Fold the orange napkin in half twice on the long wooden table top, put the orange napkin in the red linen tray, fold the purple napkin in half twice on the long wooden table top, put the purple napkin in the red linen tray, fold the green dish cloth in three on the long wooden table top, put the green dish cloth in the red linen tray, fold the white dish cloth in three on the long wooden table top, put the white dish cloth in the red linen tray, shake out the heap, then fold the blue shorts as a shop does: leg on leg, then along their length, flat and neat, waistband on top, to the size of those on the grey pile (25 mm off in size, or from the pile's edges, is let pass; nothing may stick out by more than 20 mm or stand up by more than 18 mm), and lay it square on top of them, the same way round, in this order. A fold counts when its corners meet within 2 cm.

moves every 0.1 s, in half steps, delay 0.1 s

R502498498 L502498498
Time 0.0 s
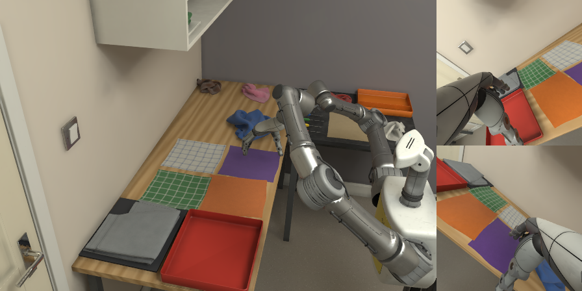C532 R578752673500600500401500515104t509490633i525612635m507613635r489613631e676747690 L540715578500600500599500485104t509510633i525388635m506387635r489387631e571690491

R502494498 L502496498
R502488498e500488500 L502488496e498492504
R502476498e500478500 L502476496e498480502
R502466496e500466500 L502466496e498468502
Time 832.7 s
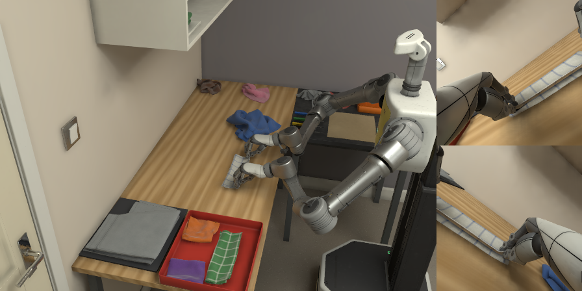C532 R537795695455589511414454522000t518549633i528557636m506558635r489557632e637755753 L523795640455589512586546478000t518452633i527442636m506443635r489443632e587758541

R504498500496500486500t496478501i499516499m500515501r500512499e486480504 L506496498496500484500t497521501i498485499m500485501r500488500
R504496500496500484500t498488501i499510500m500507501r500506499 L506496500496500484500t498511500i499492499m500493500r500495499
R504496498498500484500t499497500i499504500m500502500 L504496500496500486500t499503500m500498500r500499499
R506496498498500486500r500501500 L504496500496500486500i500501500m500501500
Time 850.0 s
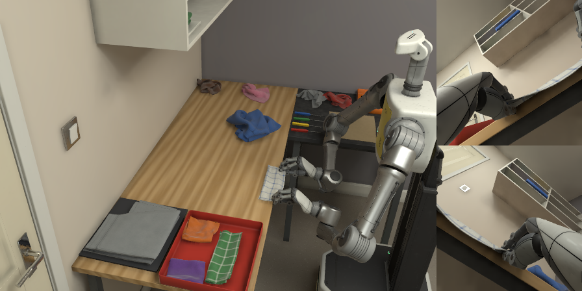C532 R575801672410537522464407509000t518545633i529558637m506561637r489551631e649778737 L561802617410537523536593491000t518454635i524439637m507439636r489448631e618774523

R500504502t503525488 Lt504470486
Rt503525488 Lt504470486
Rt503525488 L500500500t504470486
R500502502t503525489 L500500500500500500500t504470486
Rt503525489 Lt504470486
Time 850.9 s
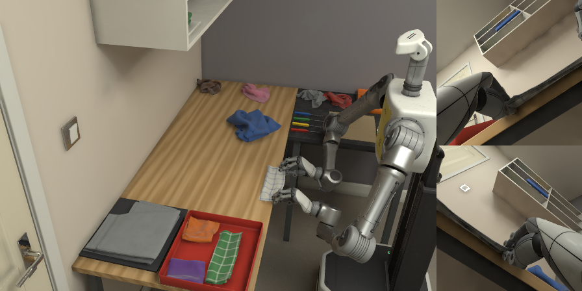C532 R575801672410537522464407509000t518545633i529558637m506561637r489551631e649778738 L561801617410537523536593491000t518454635i518439637m506440636r489449631e617774523

R502500502t503525489 L500498500t504470486
R502500502t503525489e516508500 Lt504470486
Rt503525489 L500498500t504470486
R502498502t503525489 L502498500t504470486
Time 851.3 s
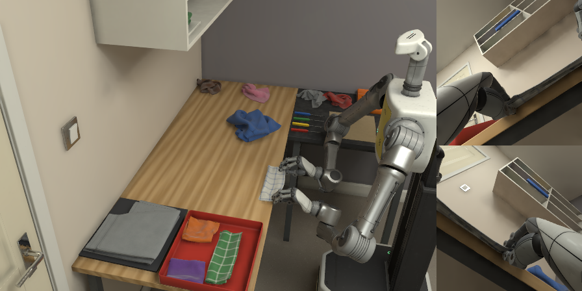C532 R575801672410538522464407509000t518545634i529557637m506561637r489551631e652779738 L561801617410537523536593491000t518454635i518439637m506440636r489449631e617774523

Rt503525488 L502496500t504470486
Rt503525488 Lt504470486
R502500500t503525488 Lt504470486
Rt503525488 Lt504470486
Rt503525488 Lt504470486
Rt503525488 Lt504470486
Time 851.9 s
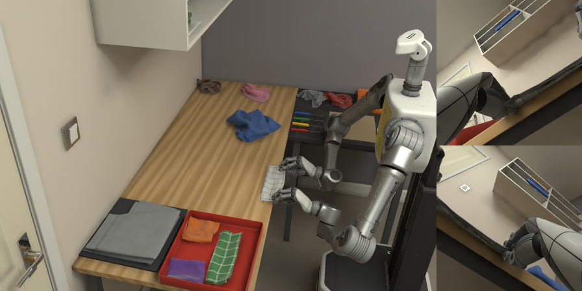C532 R575801672410538522464407509000t518545633i529557637m506560637r489551631e652779738 L561800617410537523536593491000t518454635i518439637m506440636r489449631e618774523

Rt503525488 Lt504470486
R500494500500500498500t503525488 L500494500500500498500t504470486
R500486500500500496500t503525488 L500486500498500494500t504470486
R500476502498500492500t503525488 L500476502498500492500t504470486
R500470502496500488500t503525489 L498470502496500488500t504470486
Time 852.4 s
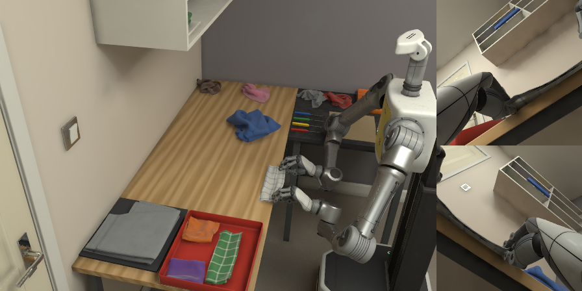C532 R575798672411541522460409510000t518546633i529557637m506558636r489551631e652778739 L561798617412541522540591490000t518454635i518439637m506440636r489449631e617773521

R498466502496500484500t503525489 L498466500496500484500t504470486
R496466502496500482500t503525489 L496466500496500482500t504470486e486478486
R494468502496500480500t503525488 L494468502496500480500t504470486
R492468502494500480500t503525488e486486510 L492468502494500480500t504470486
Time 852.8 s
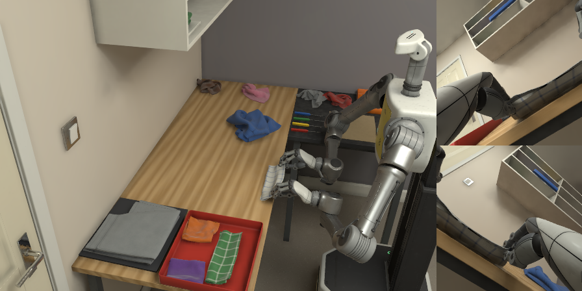C532 R574792672418553520448415513000t518546633i529557637m506558636r489551631e652776742 L560792617418553521552585487000t518454635i518439637m506440636r489449631e615769518

R492470504494502478500t503525488e484486508 L494470502494500478500t504470486
R492472504496502478500t503525488 L492472502494500478500t504470486
R492474504496500478500t503525488 L490474504494500478500t504470486
R490478504494500478500t503525488 L490476504494500478500t504470486
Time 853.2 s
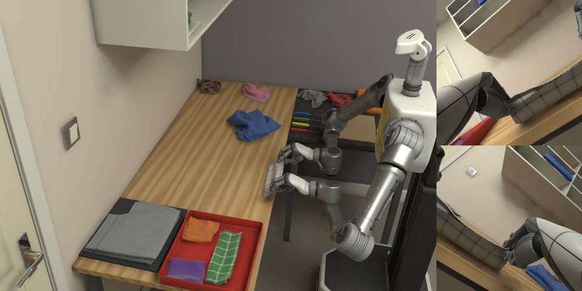C532 R572787673428567518435426516000t518546633i529557637m506557636r489551631e649773744 L558787618428567518565574483000t518454635i518439637m506440635r489449631e612765517

R490480504494500480500t503525488 L490480502496500480500t504470486
R490482502496500482500t503525488 L490484502496500482500t504470486
R494488502496500484500t503525488 L494488502496500484500t504470486
R496492502498500488500t503525488m500491495e486490502 L496492502496500488500t504470486
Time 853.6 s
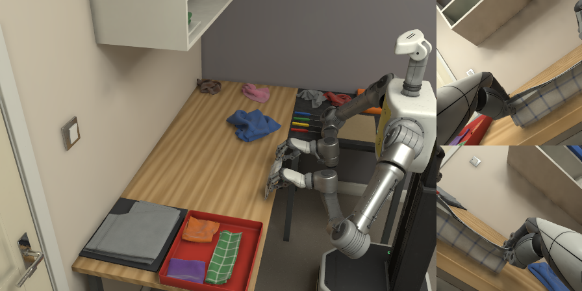C532 R570784673438577516425436519000t518546633i529557637m506557636r489551631e646771744 L556785618438577516575564481000t518454635i518439637m506440635r489449631e608762517

Rt503525488 L498494502t504470486
R500496500t503525488 Lt504470486
Rt503525488 Lt504470486
Rt503525488 Lt504470486
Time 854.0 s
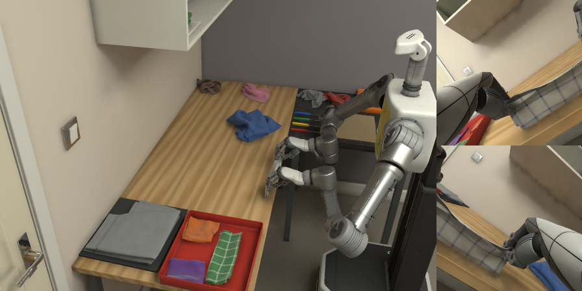C532 R570784673440578515424438519000t518546633i529557637m507557636r489551631e645770744 L556784618440579515576562480000t518454635i518439637m506440635r489449631e607762518

Rt503525488 Lt504470486
Rt503525488 Lt504470486
Rt503525488 Lt504470486
Rt503525488 Lt504470486
Rt503525488 Lt504470486
Rt503525488 Lt504470486
Rt503525488 Lt504470486
Rt503525488 Lt504470486
Rt503525488 Lt504470486
Rt503525488 Lt504470486
Rt503525488 Lt504470486
Rt503525488 Lt504470486
Rt503525488 Lt504470486
Rt503525488 Lt504470486
Rt503525488 Lt504470486
Rt503525488 Lt504470486
Rt503525488 Lt504470486
Rt503525488 Lt504470486
Rt503525488 Lt504470486
Rt503525488 Lt504470486
Rt503525488 Lt504470486
Rt503525488 Lt504470486
Rt503525488 Lt504470486
R500494502498500496500t503525488 L500494500500500496500t504470486e490490504
R496490502498500492500t503525488 L496488502498500492500t504470486
R490482504496500488500t503525488 L490482504496500488500t504470486
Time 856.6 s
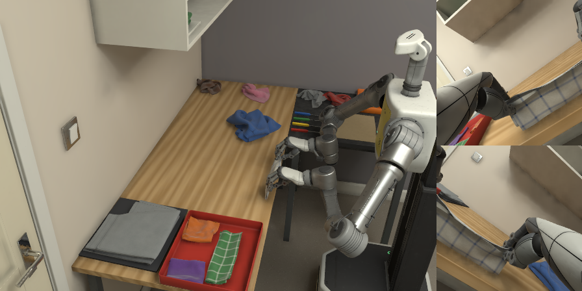C532 R570783673441580515423440519000t518546633i529557637m507557636r489551631e644770744 L556784618442580515577560481000t518454635i518439637m506440635r489449631e606760518

R486478504496500484500t503525488 L486478504496500484500t504470486
R482472506496500480500t503525488 L482472504496500480500t504470486
R480470506494500478500t503525488 L480470504494500478500t504470486
R478470506494500476500t503525488e466472500 L478468506494500476500t504470486
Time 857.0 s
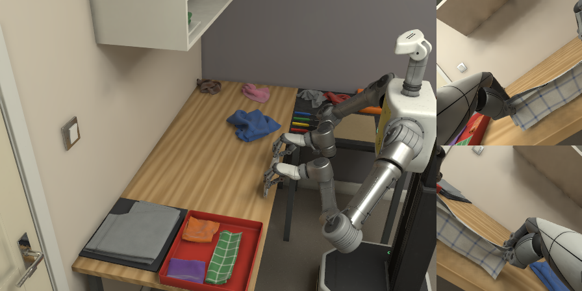C532 R566779674452587512416451521000t518546633i529557637m507557636r489551631e640767744 L552779619452587513584549479000t518454635i518439637m506440635r489449631e599755520

R478470506494500476500t503525488 L478468506494500476500t504470486
R476468508494500478500t503525488 L476470508494500476500t504470486
R476470508496500478500t503525488 L474470508494500478500t504470486
R474470508496500480500t503525488 L474470508494500482500t504470486e460456516
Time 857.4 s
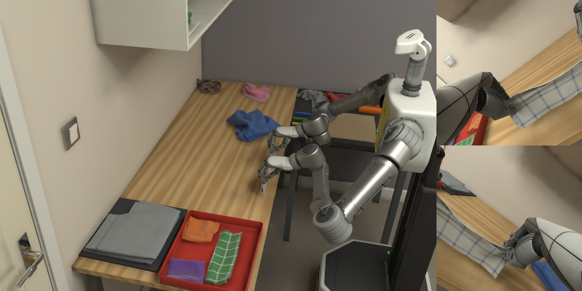C532 R561774675468594508408467523000t518546633i529557637m507557636r489551631e633761743 L548774621468594509592533477000t518454635i518439637m506440635r489449631e591747523

R474472508496500484500t503525488 L474470506496500484500t504470486
R472472508496500488500t503525488 L472472506496500486500t504470486
R470472508498500488500t503525488 L470472508496500488500t504470486
R468474510498500488500t503525488e472468496 L468472510496500488500t504470486
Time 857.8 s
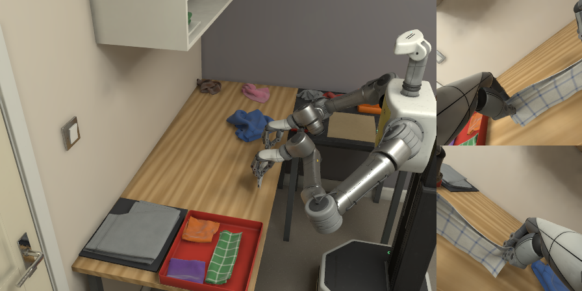C532 R556769677479598505405479524000t518546633i529557637m507557636r489551631e627756742 L542769622480598505595521476000t518454635i518439637m506441635r489449631e585739526

R466474510498500490500t503524488e474468498 L466474510498500488500t504470486
R468476510496502490500t503524488 L466476508498500490500t504470486
R470478508496500490500t503524488 L470478508498500492500t504470486
R476482506498500492500t503525489 L476482506498500492500t504470486
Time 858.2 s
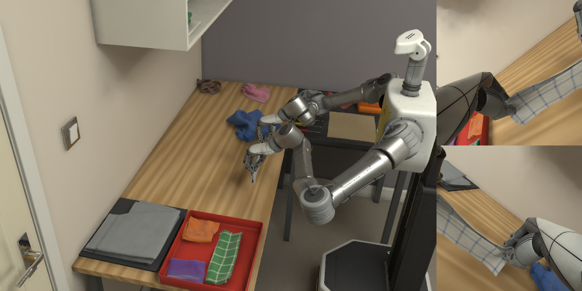C532 R549764678488599503404488525000t518546633i529557636m507557636r489551631e622750741 L535764624488599503596512475000t518454635i518439637m506441635r489449631e580734530

R484486506t503525489 L484486504t504470486
R492492504500500498500t503525489 L492490502500498498500t504470486
Rt503525489 Lt504470486
Rt503524488 Lt504470486
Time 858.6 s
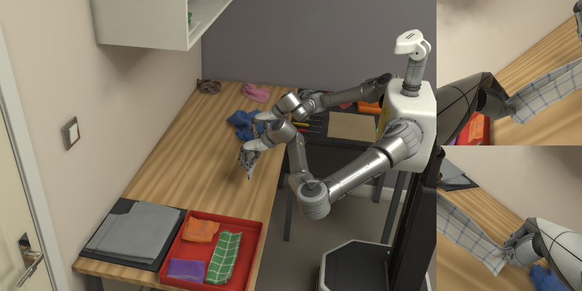C532 R545762679492600502403492524000t518546633i529557637m507557636r489551631e620748740 L531762625492600502597508476000t518454635i518439637m506441635r489449631e578732531

Rt503525488 Lt504470486
Rt503524488 Lt504470486
Rt503525488 Lt504470486
Rt503525488 Lt504470486
R504498502t503525489 Lt504470486
Rt503525489 Lt504470486
Rt503525488 Lt504470486
Rt503525488 Lt504470486
Rt503524488 Lt504470486
Rt503524488 Lt504470486
Rt503524488 Lt504470486
Rt503525489 Lt504470486
Rt503525489 Lt504470486 B500502500
